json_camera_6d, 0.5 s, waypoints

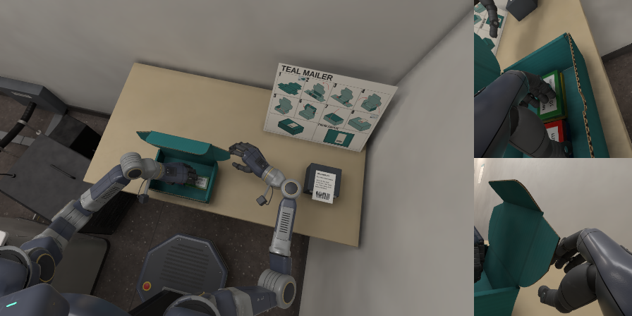R -15 4 941, -69 -7 72, -35 -83 -42, 34, tips 15 24 124, 21 72 125, 4 74 125, -13 73 122, -27 75 109. L -213 96 1014, 2 31 95, -100 6 1, 67, tips 15 -6 124, 21 -88 125, 4 -88 125, -13 -88 122, -27 -90 109. Base. Camera 1883, 0 -32 -95
{"right": {"position": [-0.015, 0.004, 0.941], "rotation": [-0.632, 0.545, -0.550, -0.352, -0.835, -0.423], "gripper": 0.034, "thumb": [0.015, 0.024, 0.124], "index": [0.021, 0.072, 0.125], "middle": [0.004, 0.074, 0.125], "ring": [-0.013, 0.073, 0.122], "little": [-0.027, 0.075, 0.109]}, "left": {"position": [-0.213, 0.096, 1.014], "rotation": [0.055, 0.949, -0.309, -0.998, 0.060, 0.005], "gripper": 0.067, "thumb": [0.015, -0.006, 0.124], "index": [0.021, -0.088, 0.125], "middle": [0.004, -0.088, 0.125], "ring": [-0.013, -0.088, 0.122], "little": [-0.027, -0.090, 0.109]}, "base": [0.000, 0.000, 0.000]}

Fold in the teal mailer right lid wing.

{"right": {"position": [-0.054, 0.051, 0.925], "rotation": [-0.632, 0.548, -0.549, -0.352, -0.833, -0.426], "gripper": 0.036, "thumb": [0.015, 0.022, 0.124], "index": [0.021, 0.072, 0.125], "middle": [0.004, 0.073, 0.125], "ring": [-0.013, 0.073, 0.122], "little": [-0.027, 0.075, 0.109]}, "left": {"position": [-0.215, 0.099, 1.020], "rotation": [0.057, 0.947, -0.315, -0.998, 0.052, -0.022], "gripper": 0.069, "thumb": [0.015, -0.006, 0.124], "index": [0.021, -0.088, 0.125], "middle": [0.004, -0.093, 0.127], "ring": [-0.013, -0.089, 0.122], "little": [-0.027, -0.090, 0.109]}, "base": [0.000, 0.000, 0.000]}
